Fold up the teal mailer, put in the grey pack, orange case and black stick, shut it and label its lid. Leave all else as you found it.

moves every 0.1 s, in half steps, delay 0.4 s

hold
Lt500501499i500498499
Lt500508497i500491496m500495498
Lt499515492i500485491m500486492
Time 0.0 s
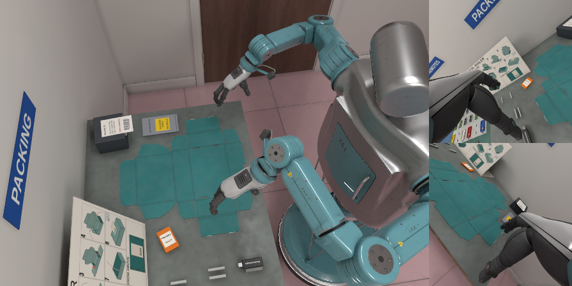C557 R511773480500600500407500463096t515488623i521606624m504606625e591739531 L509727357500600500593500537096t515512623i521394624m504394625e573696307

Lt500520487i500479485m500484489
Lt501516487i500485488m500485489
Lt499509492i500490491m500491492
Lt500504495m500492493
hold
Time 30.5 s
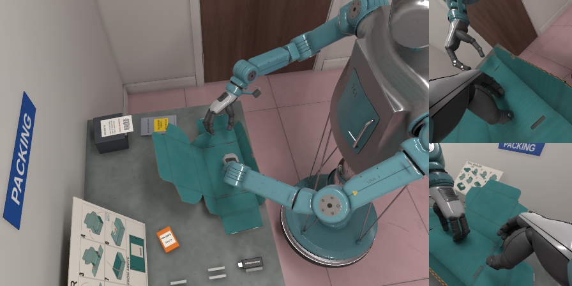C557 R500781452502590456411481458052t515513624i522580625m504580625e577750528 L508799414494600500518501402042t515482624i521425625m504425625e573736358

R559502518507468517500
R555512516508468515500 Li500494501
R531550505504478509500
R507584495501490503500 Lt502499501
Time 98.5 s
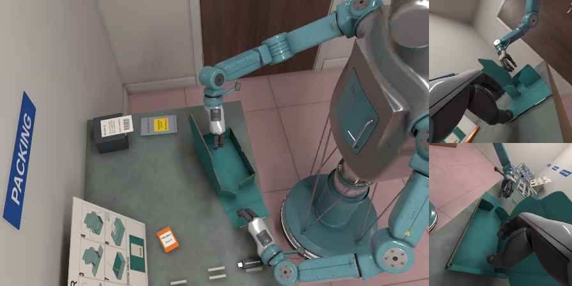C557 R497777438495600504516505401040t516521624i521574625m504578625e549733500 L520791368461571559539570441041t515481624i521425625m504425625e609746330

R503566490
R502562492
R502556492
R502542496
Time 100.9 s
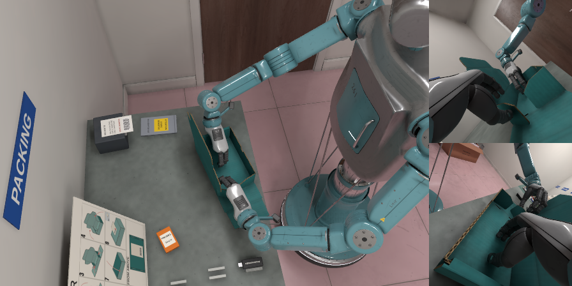C557 R498799433495600498529500404040t515518624i521573625m504575625e550735488 L504787397463571560537571440041t515481624i521425625m504425625e594748343

Ri500510501 L466502525500492500500t500500501
Rt498498500 L480502512
L503502490500502500500
Ri499510501 L528502469500506500500
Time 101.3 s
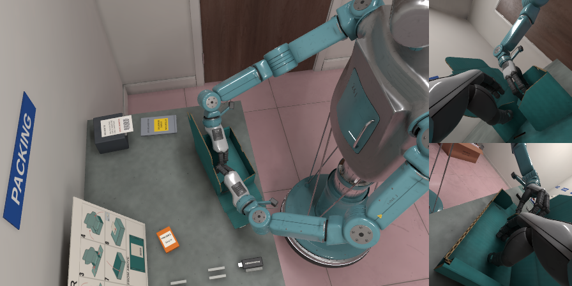C557 R498799433495600498529500404040t515519625i521573626m504575625e550735489 L500787407459571557542571443041t515481624i521425625m504425625e593750349

Ri499511501 L540502442500510500500e531494451
L538504416500510500500e527488446
L540508404e538490446
Rt498497499 L556514405501498498500e562498445
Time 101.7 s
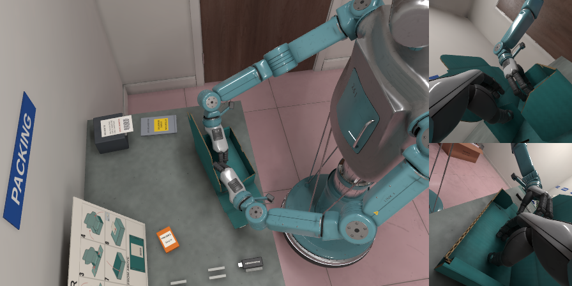C557 R498799433495600498529499404040t515519625i521573626m504575625e550735489 L501787406459571557542570442041t515482625i521425625m504425625e594750348

Ri499512500 L566516411501492498500e579500447
L568516412500490500500e583498451
R499524502504502502500 L556514426500490500500e567494463
Rt499498501 L538510450
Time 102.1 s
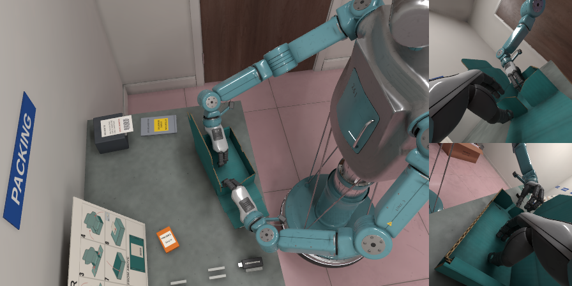C557 R498799433495600498529499404040t515519624i521574626m504575625e550735489 L511788387461571558540570441041t515481625i521425625m504425625e603749336

Rt501502501i500503501m500499500 L519506474500498500500
Rt501507500i500497500m500498500
Rt501512499i500493500m500497500
Rm500497499
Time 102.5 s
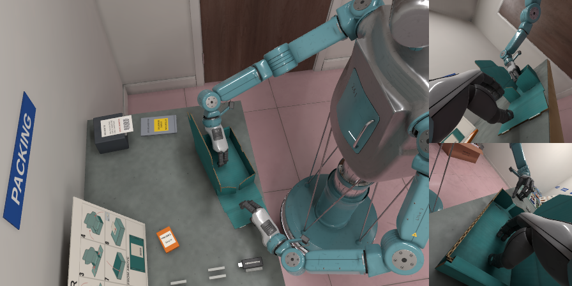C557 R498799434494600497529499404042t514518624i521575625m504575625e550734489 L524790372457571556543570444041t515481625i521425625m504425625e617748328

Rt501510499
Rt501502500i499498500m500501500 L497512501
R500526509t501498500 L496528503
Rt501497500i499500500m500502501 L494530508
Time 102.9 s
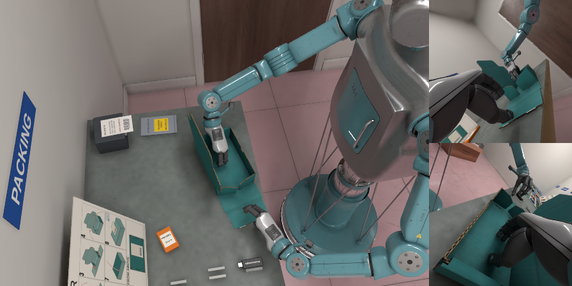C557 R498799433494600498529499404035t515523624i521573625m504572625e550734488 L525791371457571556543570444041t515481625i521425625m504425625e618748328

L491516513
Rt501496501i500501501m500501500 L490504515
R500526509504502502500 L491502518
Rm500501500 L491502516t500502499
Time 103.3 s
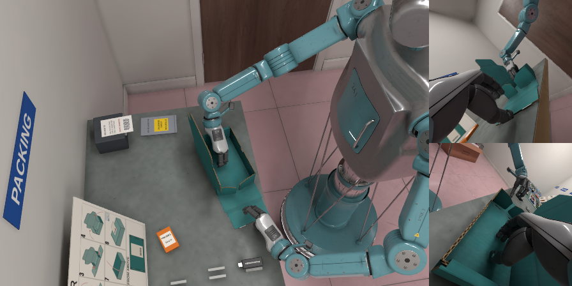C557 R498799433494600497529499404033t515525623i521573625m504573625e550734488 L525795372457571556543571444041t515481625i521425625m504425625e617749330

Rt500496501
hold
Ri500503501 Lt502498500
Lt502497500
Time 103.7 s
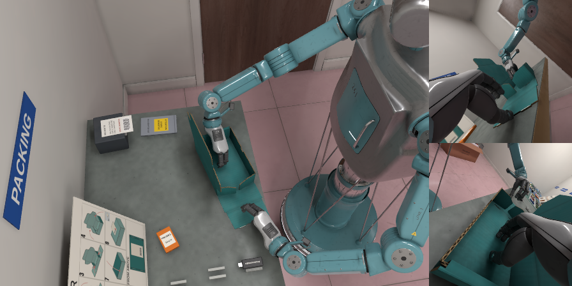C557 R498799432493600497528499404034t515524623i522572625m504574625e551735488 L524794374457571555544570444043t514483625i521425625m504425625e616750331

L496502507t502496500
Rt500496501 L497498505
L496488507t502495500
L495476509t503494500
L493470512t503493500
L491470516t503491500
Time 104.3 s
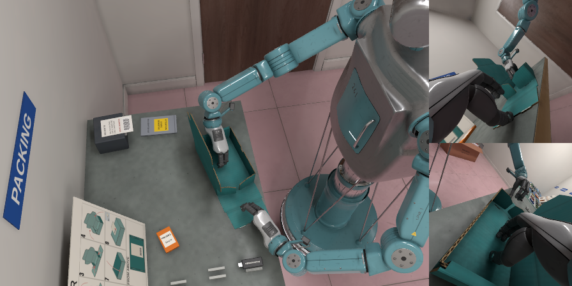C557 R498799432493600497528499404034t515524624i522572625m504574625e551735489 L523794374457572555544570443044t514485624i521425625m504425625e616750331

L489472521503500499500t504490500
L489474526t504488500e495494493
L489480526t504487500e494496494
Lt505485499
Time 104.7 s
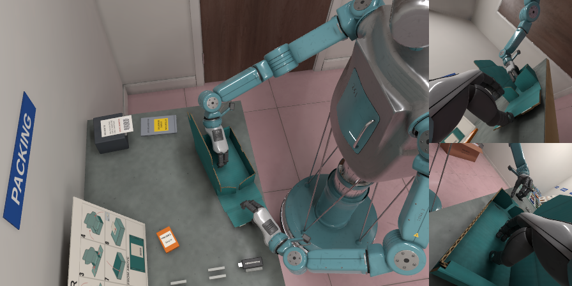C557 R498799432493600497528499404034t515524624i522572625m504574625e551735489 L523789375457572555544570443046t514487624i521425625m504425625e617748329

Lt505486499
Lt504488498
hold
L498514504t503498500
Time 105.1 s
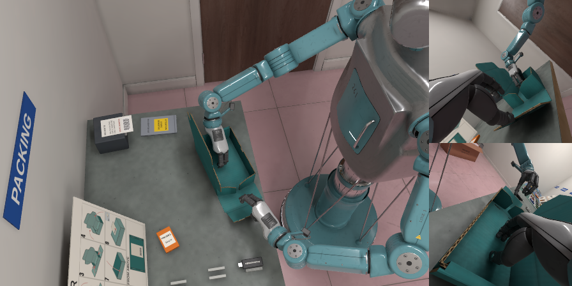C557 R498799432493600497528499404034t515524624i522572625m504574625e550735489 L522784377457572554544569443045t514485625i521425625m504425625e617746326

L507524483t502503501
L513536468t501506502
L513546468t501507501
L508544472t499506500
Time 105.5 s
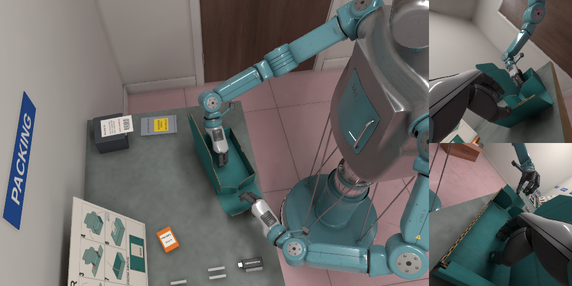C557 R498799432493600497528499404034t515524624i522572625m504574625e551735489 L522784378457572555544570443031t517471623i521425625m504425625e617746326

L505534482t498505500
L496520498
L488512523
L483508536t499501500
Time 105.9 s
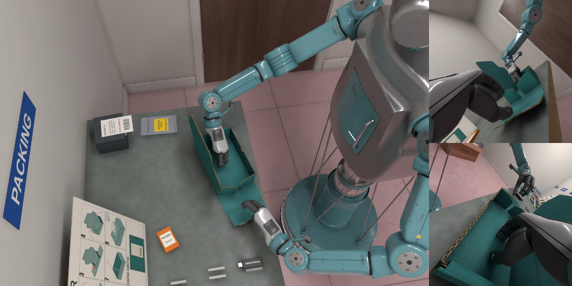C557 R498799432493600497528499404034t515524624i522572625m504574625e551735489 L525792372457571556544570444038t517478624i521425625m504425625e618749329

L487504529
L485492524e494496499
L483468532496500498500e493486487
L480448541496500495500e492478477
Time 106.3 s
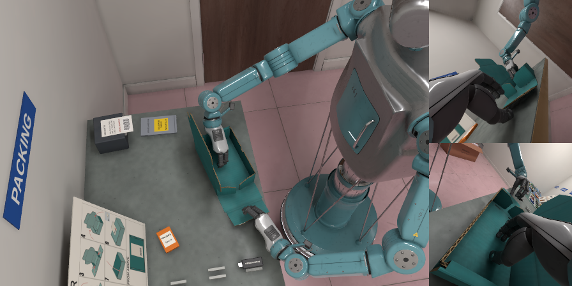C557 R498799432493600497528499404034t515524624i522572625m504574625e551735489 L523795375457571556544570444040t516481624i521425625m504425625e616751332

L478436545492500494500e483468468
L477436547489500492500e470458463
L473442554487500491500e452448467
L470454561486500488500
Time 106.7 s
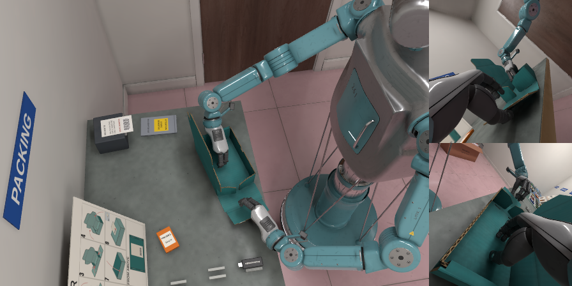C557 R498799432493600497528499404034t515524624i522572625m504574625e551735489 L521790380458572555544569443042t515482624i521425625m504425625e615748330

L466464568484500487500t501495500
L465474574484500487500t501494500
L466484577485500485500t501494500
L475494550t501495500
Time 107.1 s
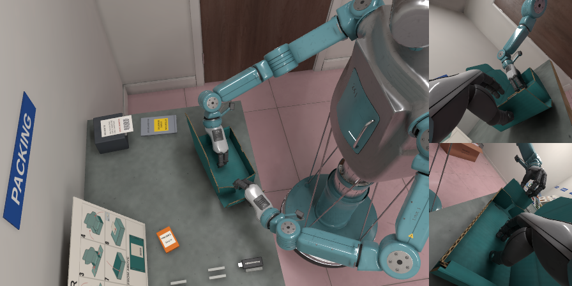C557 R498799432493600497528499404034t515524624i522572625m504574625e551735489 L516777392463580547549559436045t514485624i521425625m504425625e605738323

L500504487502498501500t500499500
L527512433511500508500t500501500
L539516405515500510500t500502500
L541518402516500509500t500502500i500499500
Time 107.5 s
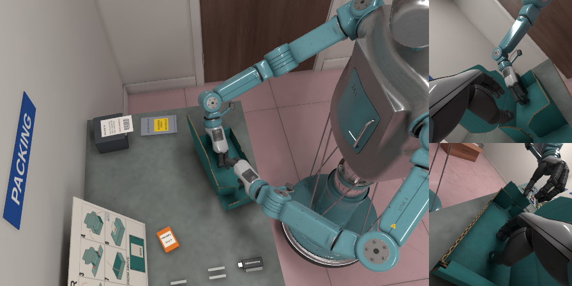C557 R498799432493600497528499404034t515524624i522572625m504575625e551735489 L510773406470587539553549431040t515480625i521425625m504425625e587724325

L540510408513494500500
L541500420512490491500t500502500i500499500m500499500
L537488443509486480500
L532482462504482471500i500499500m500498500
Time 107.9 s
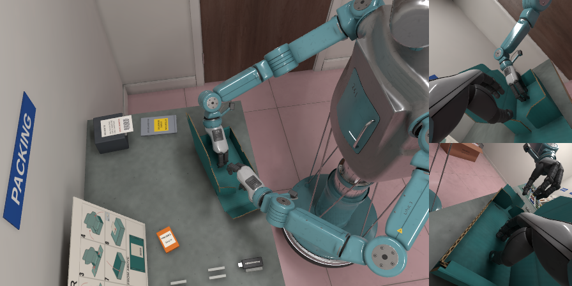C557 R498799432493600497528499404034t515524624i522572625m504575625e551735489 L516775392465582545551557435041t515481625i521425625m504425625e606735320

L526478473504482468500t500501500
L526478473504482468500t500501500i500498500
L529476472504482468500t500501500i500499500
L526478473504482468500
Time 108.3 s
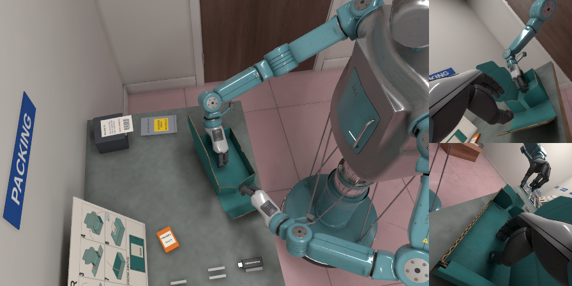C557 R498799432493600497528499404034t515524624i522572625m504574625e551735489 L526773377470583548564554445044t515482625i521424625m504424625e617729313

L518484480503486477500e506448480
L508492489501492485500
L502496496502496492500
L498500499
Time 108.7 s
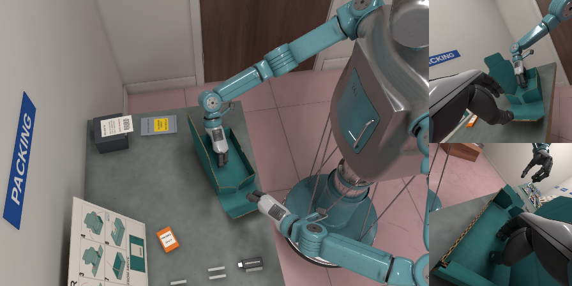C557 R498799432493600497528499404034t515524624i522572625m504575625e551735489 L533768371483587547581539456045t515483625i521423625m504423625e619714305

hold
hold
hold
hold
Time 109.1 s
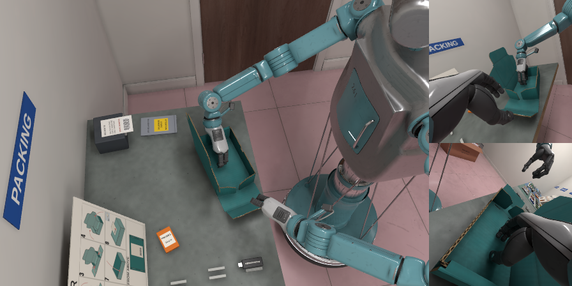C557 R498799432493600497528499404034t515524624i522572625m504575625e551735489 L535766369487587547585534460046t515483625i521423625m504423625e620710304

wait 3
L490506506500492496500
L483512514504482493500
L482514517506480492500i500501500
L483514518507480490500
L482514520506476489500e501542512
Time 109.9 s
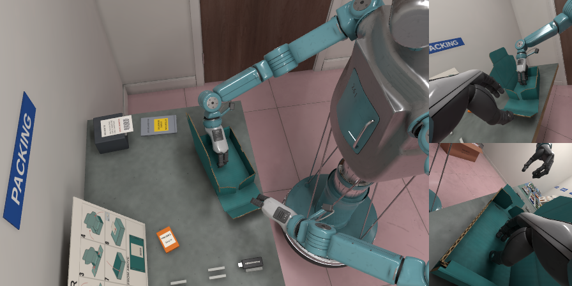C557 R498799432493600497528499404034t515524624i522572625m504575625e551735489 L535767369487587547586534461046t515483625i521423625m504423625e619710304

L481516519506474489500t500499500m500501500e510562519
L478520520508470489500e510568524
L474520523509466487500i500501500
L472522526509464487500t500496500i500502500
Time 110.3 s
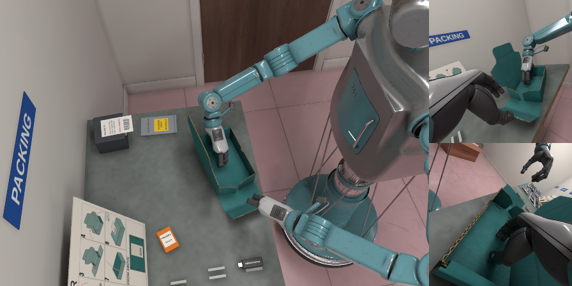C557 R498799432493600497528499404034t515524624i522572625m504575625e550735489 L532769373486586549592530475045t515483624i521424625m504423625e616713305

L472522526509462487500t500499500i500501500m500501500
L474522527510462485500t500496499i500502500
L476522528510464485500t501500500i500501500
L476522528509464487500t500501500m500501500
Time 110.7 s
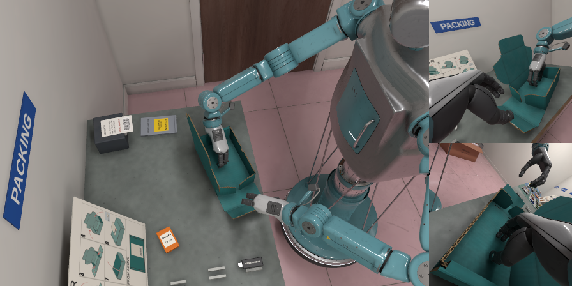C557 R498799432493600497528499404034t515524624i522572625m504575625e551735489 L527773379482584551598521501043t515482625i521425625m504424625e617727312

L473524529509464487500t500501500
L473538533507468488500
L473556538506474489500e479546564
L478566541504482493500
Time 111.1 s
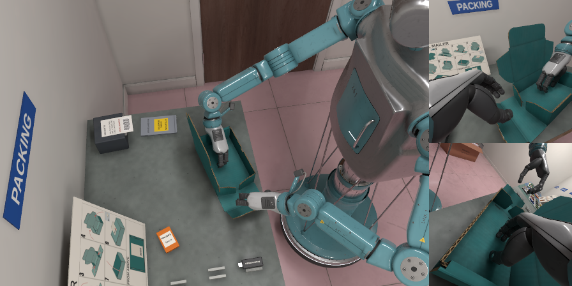C557 R498799432493600497528499404034t515524624i522572625m504575625e551735489 L522777384477582552596511526040t515480624i521426625m504425625e614741322

L480564541499492497500
L482544547492496502500
L481518551486496506500t500502500i500498500m500498500
L481502556480502507500t500505500i500494500m500495500
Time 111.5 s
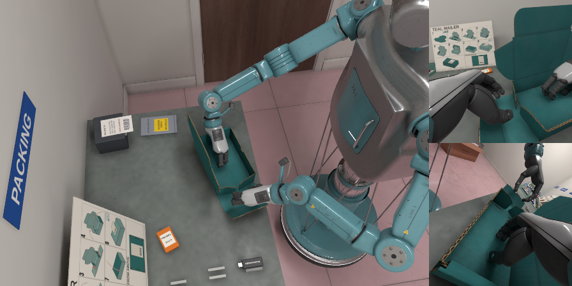C557 R498799432493600497528499404034t515524624i522572625m504575625e551735489 L517786391473582551589501546040t515480624i521426625m504425625e610751335

L480500555476508507500t500503500i500497500m500498500
L479502548478512504500t500508500i500492500m500495500
L483502536482510499500t501505500i501496500m500499500e464494524
L484500525486508497500t501511500i501491500m500494500
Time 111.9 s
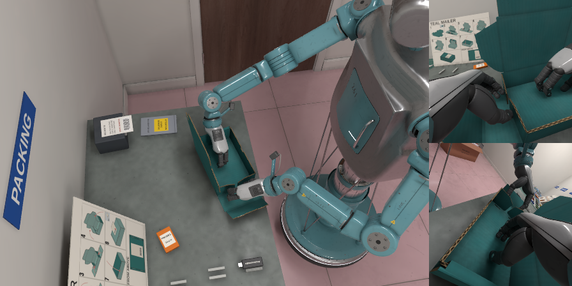C557 R498799432493600497528499404034t515524624i522572625m504575625e551735489 L513793401469584544587506549042t515481624i521425625m504424625e606756348

L487500520487506495500t501515499i501486499m500490500
L491502513t501521498i500480498m500485500
L495502504t502523497i500479497m500485500
L497502501t501518497i500484497
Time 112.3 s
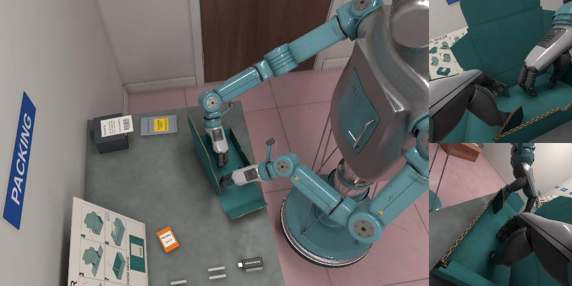C557 R498799432493600497528499404034t515524624i522572625m504575625e551735489 L510793410471590532590515540056t515489624i521417625m504419625e599756354

hold
Lt501510496i500503502m500501500
Lt500491502i499515503m500505500
L500500500t501479503i499522503m500508500
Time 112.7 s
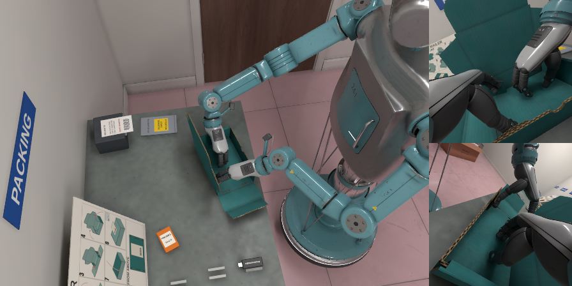C557 R498799432494600497528499404034t515524624i522572625m504575625e551735489 L509793411473592529591515539094t515508624i522395623m504403625e597755356

L509496484t501477503i499519502m500507500
L516488461t501481502i500509501
L529474443t500497501i500498501m500498501
L539462435t500506500i500493499m500496500
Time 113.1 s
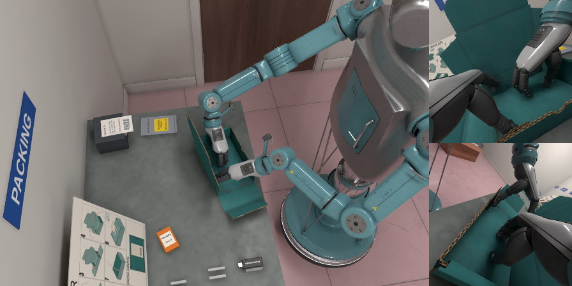C557 R498799432493600497528499404034t515524624i522572625m504575625e551735489 L509793412472592529591515539085t515504625i521405626m504405625e597755356

L542460434504508500500t500516498i501487498m500495500e541472415
L540468438511520501500t500518498i501488498m500501500e546458402
L536476442515526501500t500504499i500497500m500505500e547450405
L534482450517526502500t500504498i500501499m500503500e546446414
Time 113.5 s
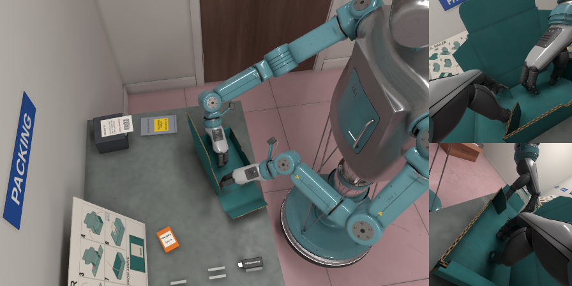C557 R498799432493600497528499404034t515524624i522572625m504575625e551735489 L514789403472592529591515539059t516485628i520415628m504408626e604754345

L529484454519526503500t500496498i500508499m500505499
L529486454519528503500t499495499i500508499m500505500
L529486454517528502500t499491500i500510500m500505500
L528486456517528502500t500490500i500505500m500505500
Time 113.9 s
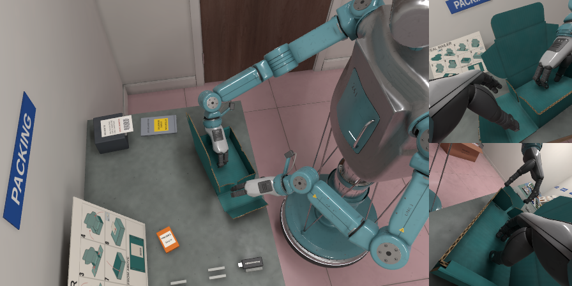C557 R498799432493600497528499404034t515524624i522572625m504575625e551735489 L524782390476588540595514527077t516499626i521405626m504409626e614744326

L519488465514520503500t500497500i500505500m500505500
L511494476511512501500t500498500m500504500
L504498488t500499500m500501500
Lt500490499i500506499m500502499
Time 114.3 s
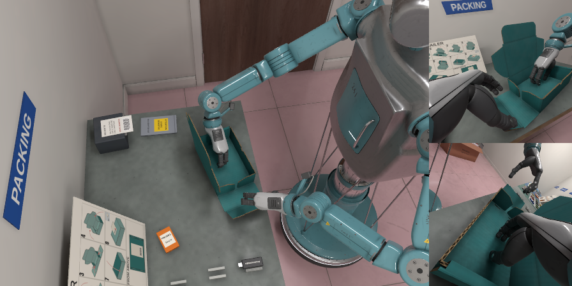C557 R498799432493600497528499404034t515524624i522572625m504575625e551735489 L531778382483582555599514509062t515493625i521416626m504414625e620729312

Lt500498500i500501500m500501500
hold
hold
L500508496504488497500t500501500
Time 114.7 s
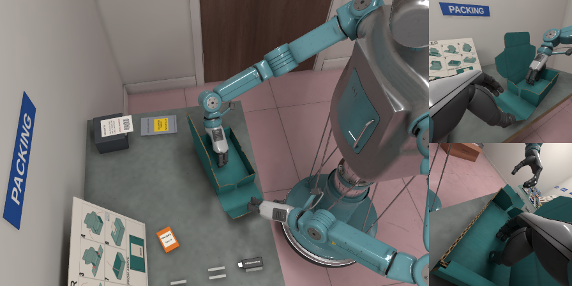C557 R498799432493600497528499404034t515524624i522572625m504575625e551735489 L534776377487578561599515502055t515489625i521419625m504419625e621723308

R502530510 L506516489509474496500
L509520484512466495500
L508520481514462496500
L508524481514462494500
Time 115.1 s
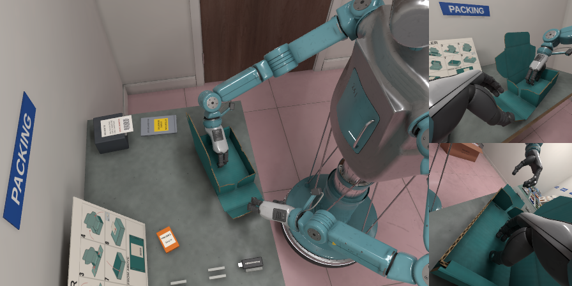C557 R498799432494600497528499404034t515524624i522572625m504575625e551735489 L534777377485577562599515505052t515487625i521420625m504420625e622724309

L509530484516464495500
L503546490522472501500
L499566497528482506500
L492564519523492508500
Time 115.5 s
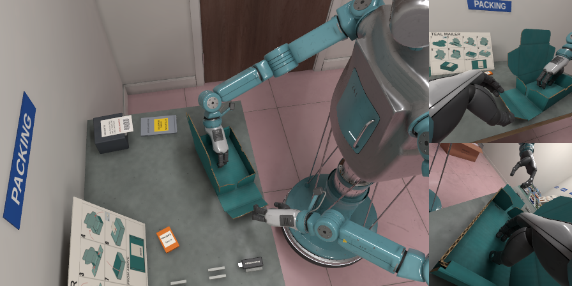C557 R498799432493600497528499404034t515524624i522572625m504575625e551735489 L536781374472572563594509532052t515487625i521420625m504420625e634735315

L483546541512496507500
L479510548497498501500
L478472545484500496500
L480454546473498499500e481520522
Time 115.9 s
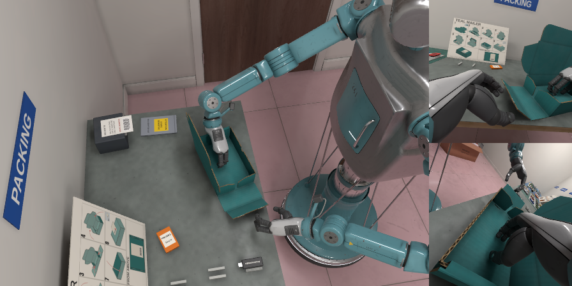C557 R498799432493600497528499404034t515524624i522572625m504575625e551735489 L536792375460558571588505546052t515487625i521420625m504420625e641746325

L480456550469498504500t500502500i500498500m500499500e479528534
L479462552468502501500i500497500m500498500
L477464551467508494500i501497500
L479472548468516492500t500504500i501494500m500496500
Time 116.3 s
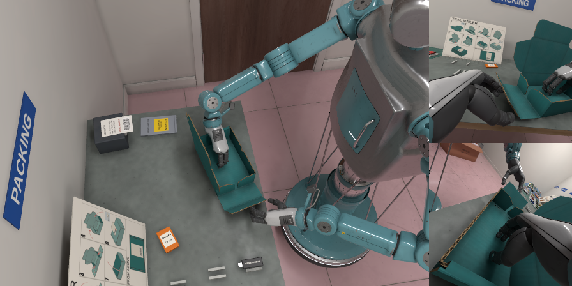C557 R498799432493600497528499404034t515524624i522572625m504575625e551735489 L532787385459567562588511547052t515487625i521420625m504420625e638752333

L482480547471522496500t500502500i501496500m500498500
L476494541470518502500t500505500i501493500m500496500
L464506533468508508500
L456516522469494511500m500497500
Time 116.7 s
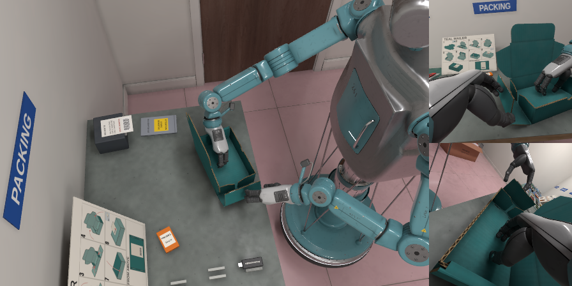C557 R498799432493600497528499404034t515524624i522572625m504575625e551735489 L529781393464580548591518539057t515489625i521416625m504417625e628756338

L457520513469484511500
L468520512469478506500
L475516512472474501500t500494500i500501500m500502500
L484510509482480499500t500484500i499508500m500505500
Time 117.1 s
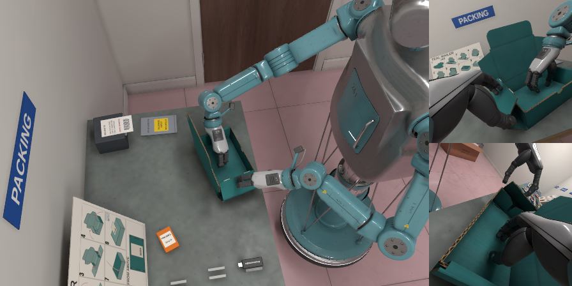C557 R498799432493600497528499404034t515524624i522572625m504575625e551735489 L522781400462587531591529528067t515494625i521410625m504413625e618759345

L489506503t501474499i499515500m500508499
Lt502473499i499516500
Lt501482500i500509500m500502500
Lt500492500i500504500m500497501
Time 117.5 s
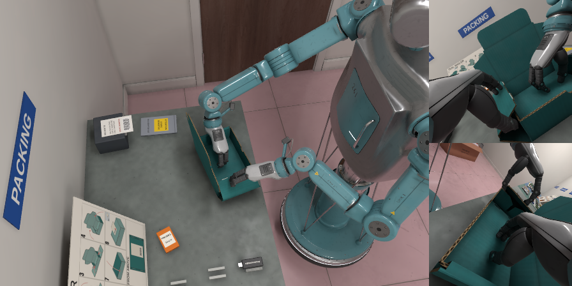C557 R498799432493600497528499404034t515524624i521572625m504575625e551735489 L518784402457590509586537536070t515497624i521411625m504415625e614763359

Lt500495500i500502500
Lt500498500i501500500m500497500
L497504494t500498500i500499500m500498500
L511502488t501500500i500497500m500497500
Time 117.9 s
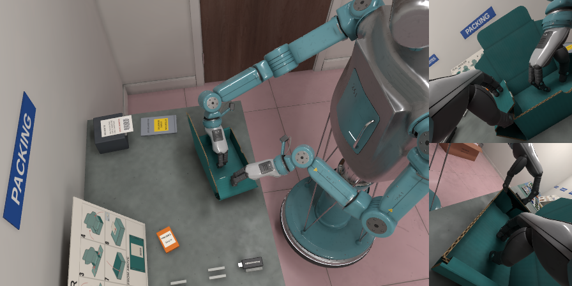C557 R498799432493600497528499404035t515523624i521573625m504575625e551735489 L518784402456590507585538536056t515489625i521416626m504419625e615763359

L526502477504500497500t500504500i500495500m500494500e523496469
L529504468512506495500t500508500i501495500m500493500
L525504461521512495500
L518504462527516496500i501499500
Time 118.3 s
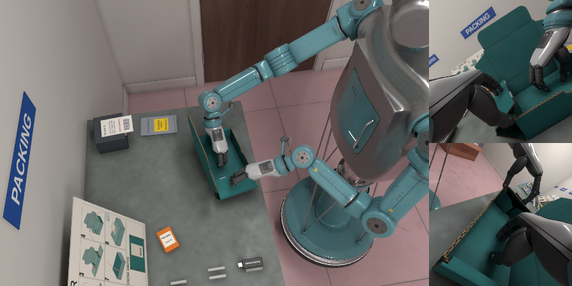C557 R498799432493600497528499404035t515523624i521573625m504575625e551735489 L519784401456590507585538536060t515490625i520414625m504416625e616763359

L514504465531518496500
L510504464532518495500i500501500
L509506462532516495500i500502500
L509510457535512494500
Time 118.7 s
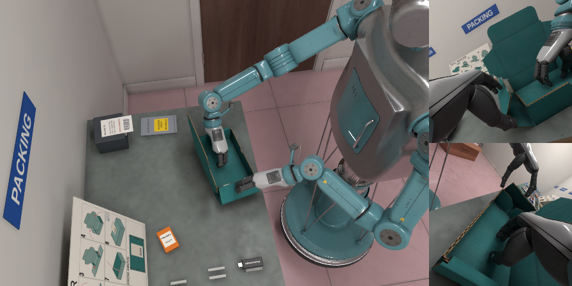C557 R498799432493600497528499404035t515523624i521573625m504575625e551735489 L525784394459589522588532535074t515497625i521407625m504409625e623760346

L510516451535506494500
L509524446534498491500i500501500
L506528446531492489500
L504522459523492492500
